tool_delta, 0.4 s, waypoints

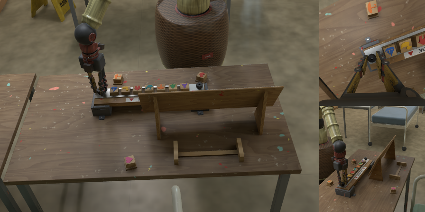R -332 1066 1217, 0 100 0, 95 0 -32, 26. Base. Camera 1160, -5 70 72, 100 7 0

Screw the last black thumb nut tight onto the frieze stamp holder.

R500499499500500577487 B500500500
